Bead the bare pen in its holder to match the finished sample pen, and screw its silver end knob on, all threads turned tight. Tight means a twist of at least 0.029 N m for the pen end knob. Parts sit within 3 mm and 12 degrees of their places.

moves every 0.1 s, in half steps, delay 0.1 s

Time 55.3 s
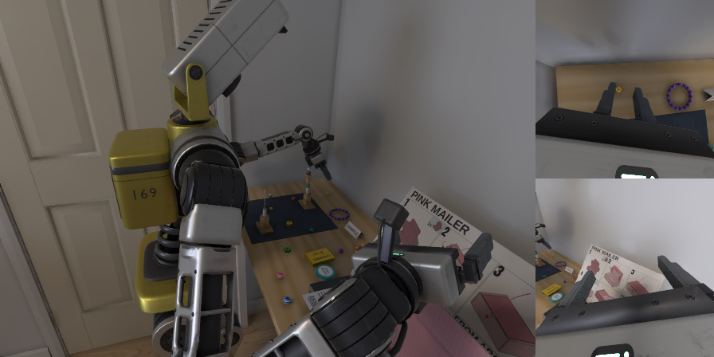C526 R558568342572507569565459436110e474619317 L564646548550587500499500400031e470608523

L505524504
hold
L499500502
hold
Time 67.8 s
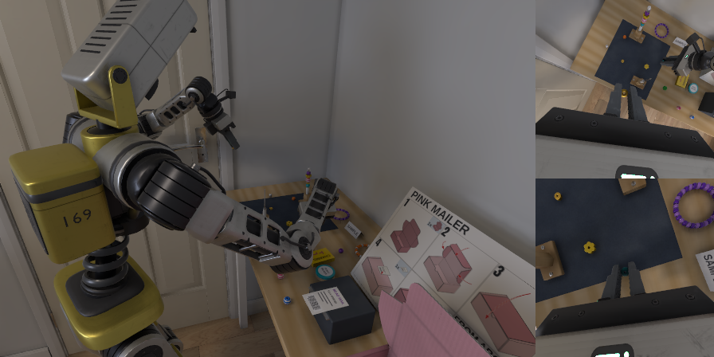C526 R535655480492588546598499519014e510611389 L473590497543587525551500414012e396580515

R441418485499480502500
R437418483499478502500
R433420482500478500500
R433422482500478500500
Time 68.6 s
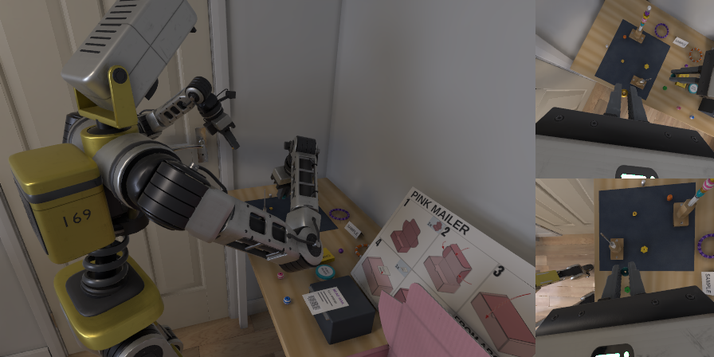C526 R509621473478588541588499548014e515607387 L473590497543587525551500414012e396580515

R484480497
R496494500500498500500
hold
hold
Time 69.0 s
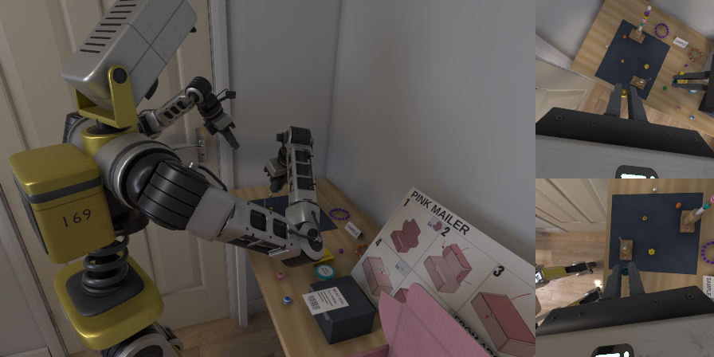C526 R505616471476588540585500552013e515606388 L473590497543587525551500414012e396580515

hold
hold
hold
R496500503506500501505
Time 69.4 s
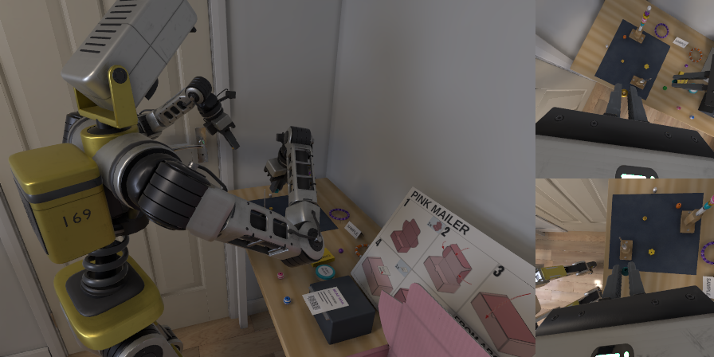C526 R505616472475588540585500552013e515606388 L473590497543587525551500414012e396580515

R494498508513498502500
R491498514521496503500
R490498517525496503500
R490498517528496502500
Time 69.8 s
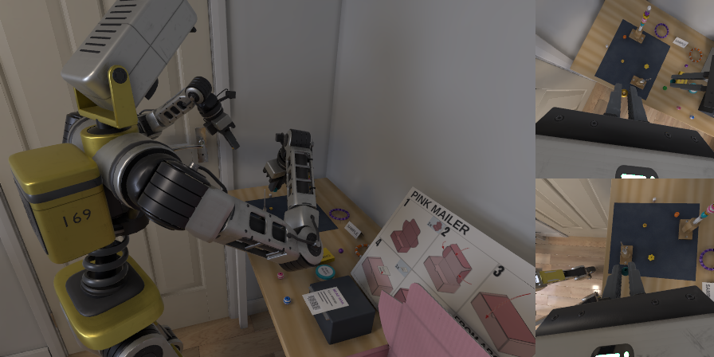C526 R503616473473584547584496554014e514608386 L473590497543587525551500414012e396580515

R490498515526496501500
R492500512519496502500
R496500509514498502500
R497498505
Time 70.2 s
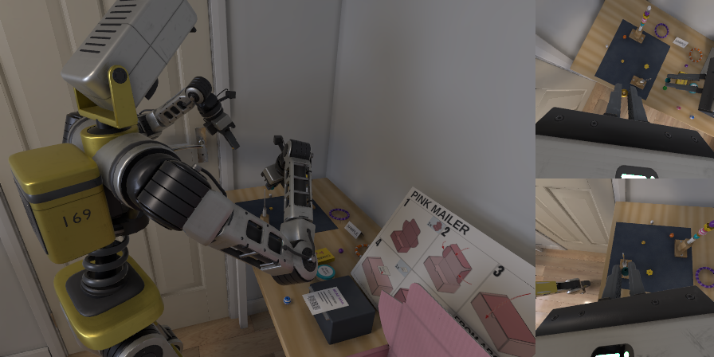C526 R501616476470574561583488555014e511613382 L473590497543587525551500414012e396580515

hold
hold
hold
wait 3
R490504515
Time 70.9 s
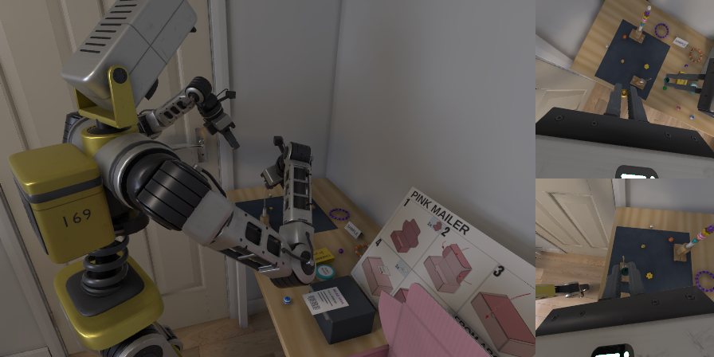C526 R501615477470571563583487554014e511614381 L473590497543587525551500414012e396580515

R482508529
R478510536
R478512536
R486516524
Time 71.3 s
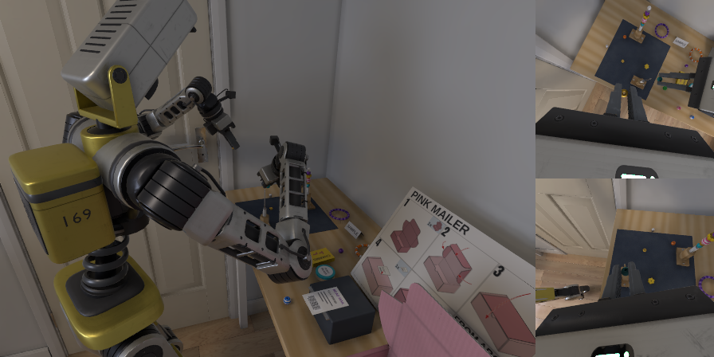C526 R497617483470571563583487555014e508614387 L473590497543587525551500414012e396580515

R493520510
R499522502
R500518500
R500512500
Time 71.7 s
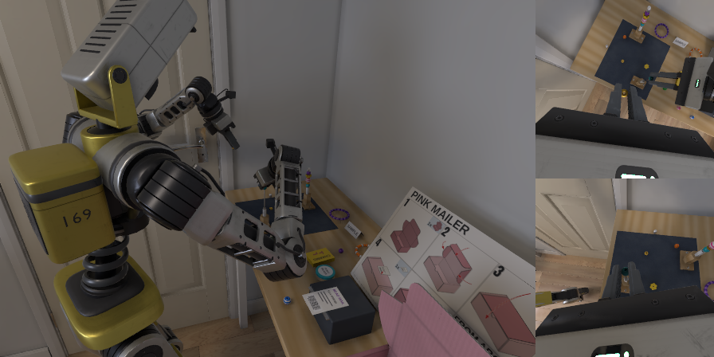C526 R496621486470571563583487554014e507615387 L473590497543587525550500414012e396580515

hold
hold
R500520500
R500540500
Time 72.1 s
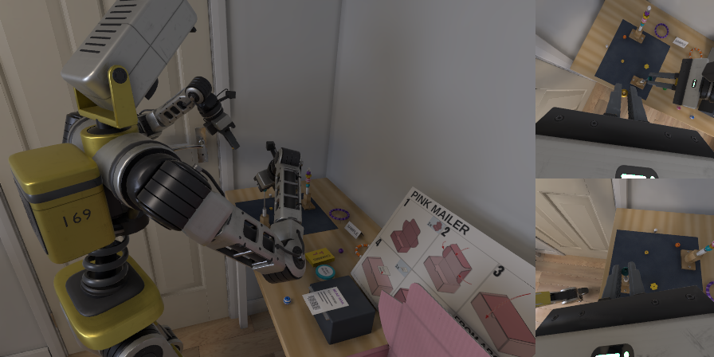C526 R496622486470571563583487554014e506616387 L473590497543587525551500414012e396580515

R500554500
R500558500
R500552500
R500540500
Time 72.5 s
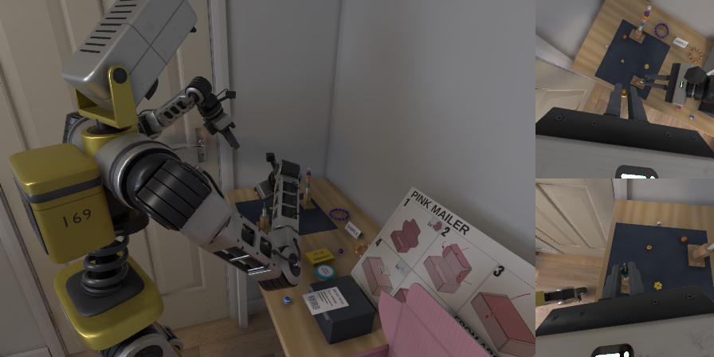C526 R496633486470571563583487555014e503619384 L473590497543587525551500414012e396580515

R500522500
R500506500500500500520
hold
hold
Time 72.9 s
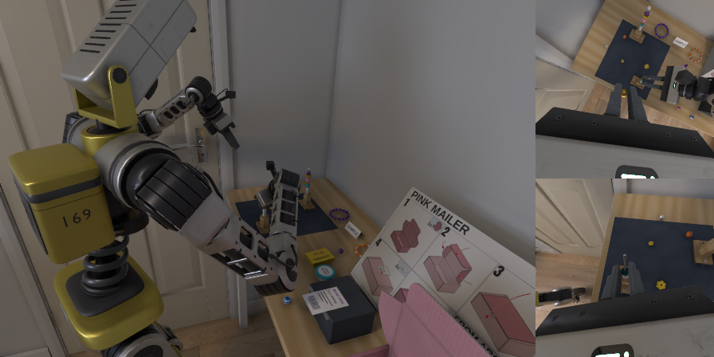C526 R496638486470571564583487554015e502621383 L473590497543587525551500414012e396580515

hold
hold
hold
R510488485e514496485 L508518488500504500500e500498500
R521476466 L515538474499506502500e502498501
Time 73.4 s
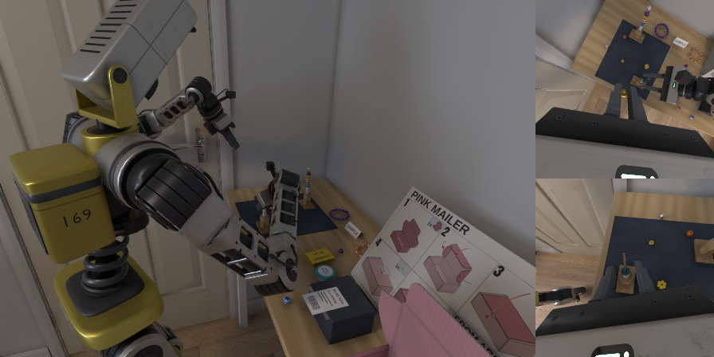C526 R496638486470571563583487555034e503620382 L473591497543587525550500414012e396580515

R536468446498504499500 L522556459499510502500e512514494
R545466433494506499500 L528570449499512502500
R553466426488510501500 L530578446499514502500
R557466421487514500500 L529574448499514502500
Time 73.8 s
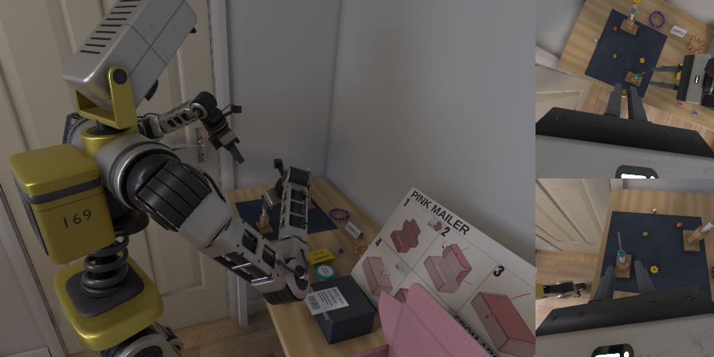C526 R503632475472573563584487552034e508619374 L478602489543588522544500410012e399583513

R556468420487514500500 L522558459499510502500
R556468420487514500500 L513538473499506502500
R557468421487514500500 L507520486
R558468419485514499500
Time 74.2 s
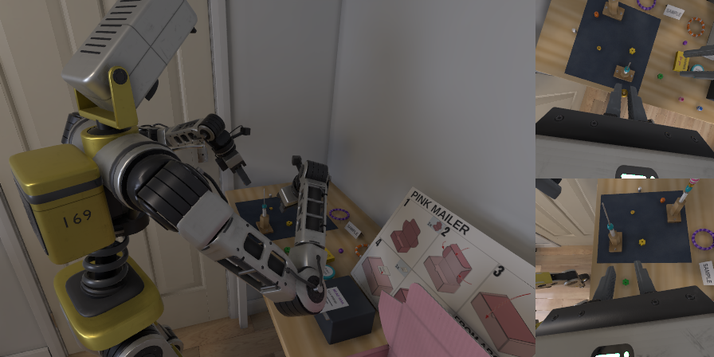C526 R518624455479579557590493543034e515613360 L483616480543588518537500407012e404590510

R558468419484514501500
R556468420487514500500
R556468420487514500500e520462449
R556468420487514500500
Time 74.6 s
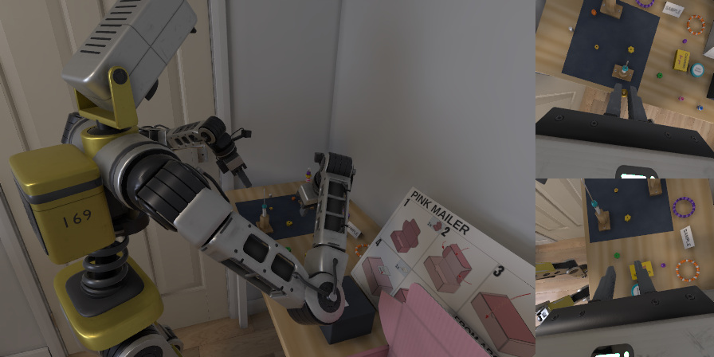C526 R531617437485585550594497533034e520606350 L483616480543588517537500407012e404590510

R556468425487514500500
R550472431487512500500
R539476446491510500500e510462465
R527484462494508499500e510460465
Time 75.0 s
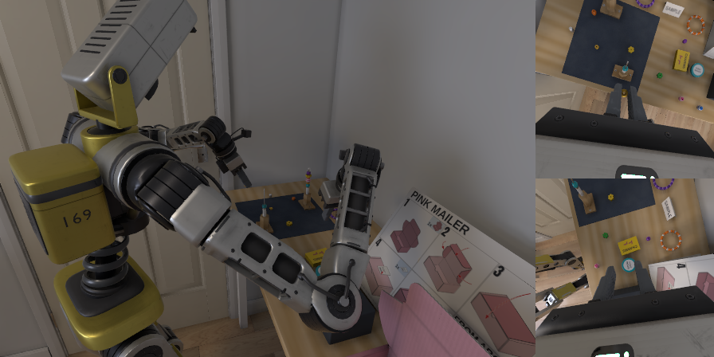C526 R543610421490590543597500524034e523598341 L483616480543588517537500407012e404590510

R513492482
hold
R500500500
hold
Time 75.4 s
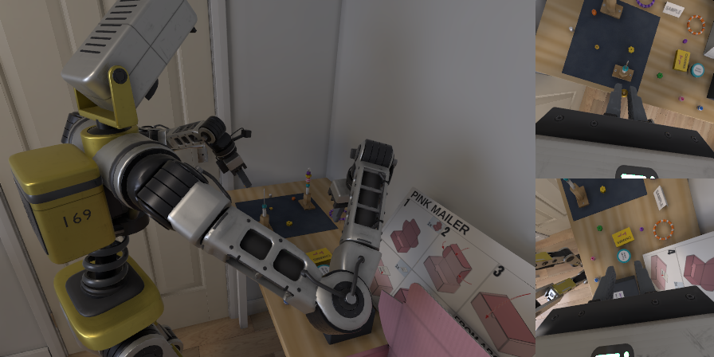C526 R545608418491591541598500521034e524595338 L483616480543588518537500407012e404590510

L502500501
R500502500 L514502507
L530504512
L541506515
L547506518
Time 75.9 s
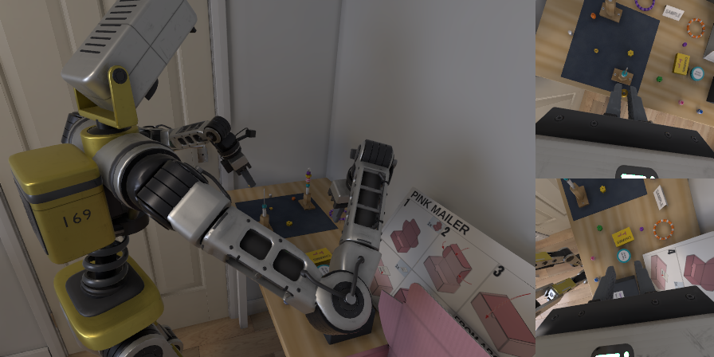C526 R545608418491591541598500521034e524595338 L488617482543588517537500407012e405590509

L544508519
L539510516
L526514510
L511520505
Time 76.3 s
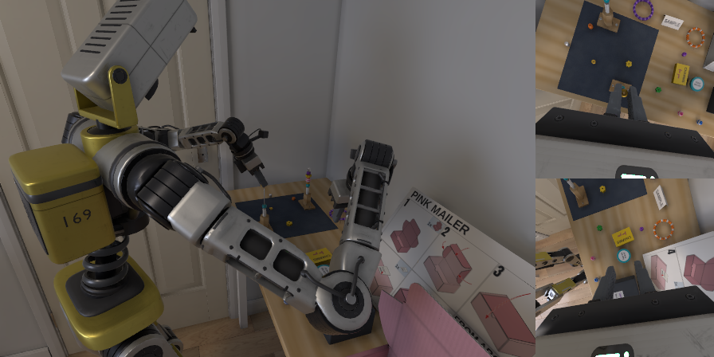C526 R545608418491591541598500521034e524595338 L497619486543588518537500407012e411590507

L504522502
L500518500
hold
L500502500
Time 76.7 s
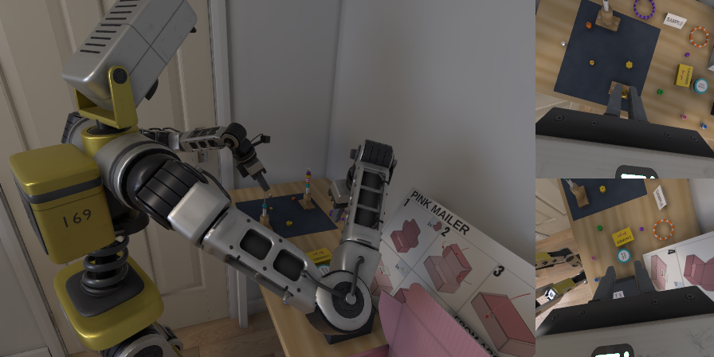C526 R545608418491591541598500521034e524595338 L498623486543588518537500407012e411592506

hold
hold
L500516500
L500532500
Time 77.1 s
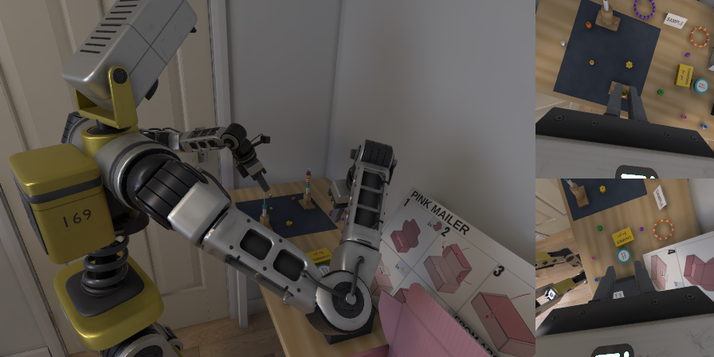C526 R545608418491591541598500521034e524595338 L498623486544588518537500407012e411592506

L498544499
L498548499
L500542500
L501532498
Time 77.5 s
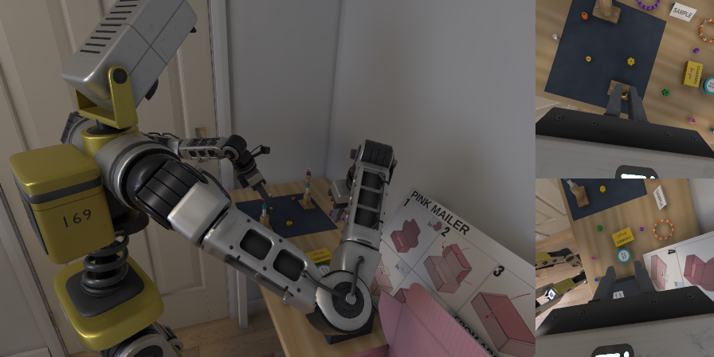C526 R545608418491591541598500521034e524595338 L498633486543588518537500407012e409595505

L501516498
L498504499500500500519
hold
L500500500
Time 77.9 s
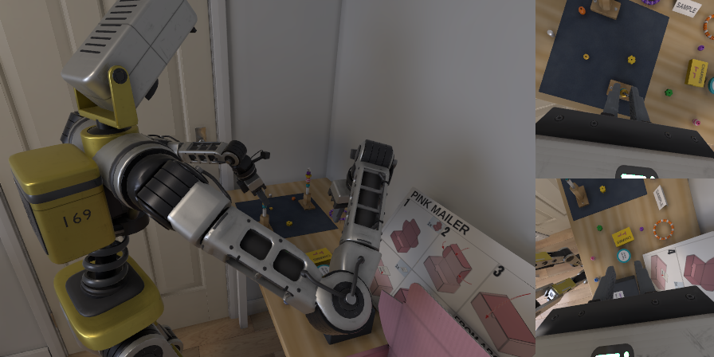C526 R545608418491591541598500521034e524595338 L498636485543588518537500407031e408597504

hold
hold
hold
L498478499
L496452498
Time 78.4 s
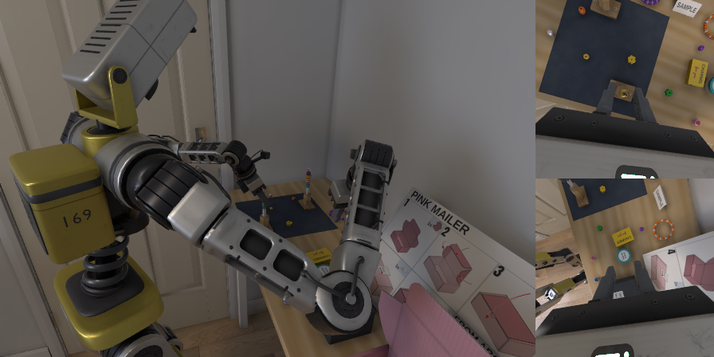C526 R545608418491591541598500521034e524595338 L498634485543588518537500407031e409597505

L494428499
L493412497500502500506
L494410488500510500500
L500424476499516502500
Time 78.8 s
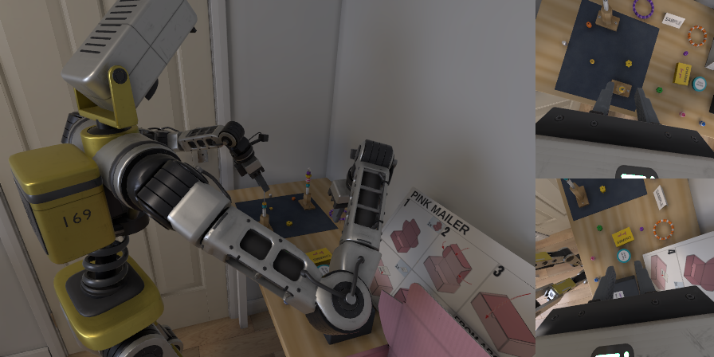C526 R545608418491591541598500521034e524595338 L496619485544588517535500407037e410591507

L510472447499522502500
L516520419499528502500
L518546407501530503500
L520550407501528503500
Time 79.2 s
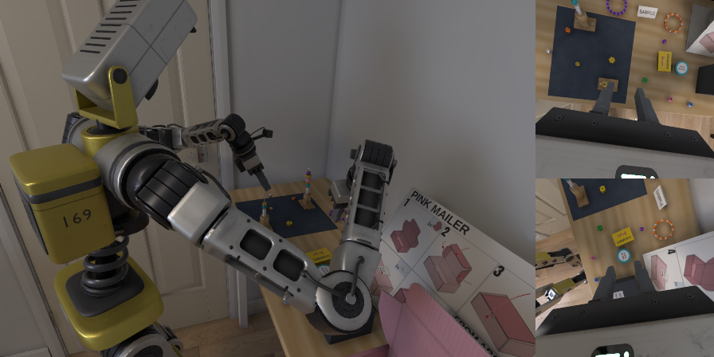C526 R545608418491591541598500521034e524595338 L499617468545589507515501401037e418590504

L519552409499526502500
L516552410499526502500
L516552410499526502500
L516552410499526502500
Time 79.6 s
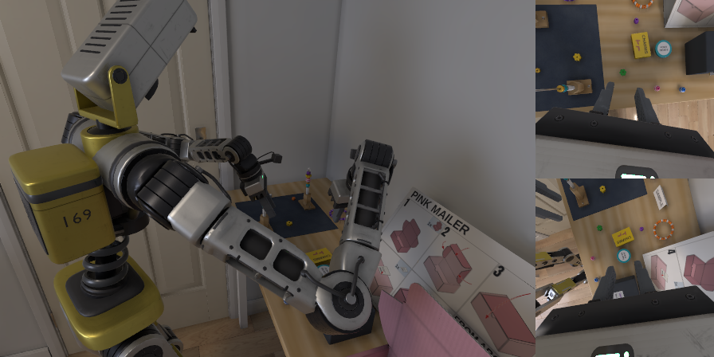C526 R545608418491591541598500521034e524595338 L503627451544590499497501400037e425594498

L516552410500526500500
L515554412500526500500
L515560421499526502500
L511562434499524502500
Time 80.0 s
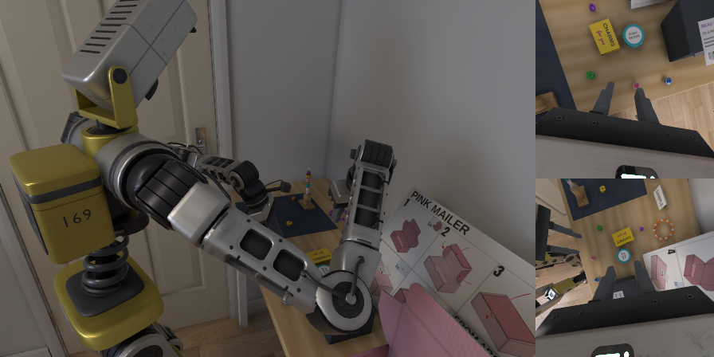C526 R545608418491591541598500521034e524595338 L507639431542590491477501403037e432599488

L507554457499520502500
L503542479500514500500
L501522494
L498506499498502499500
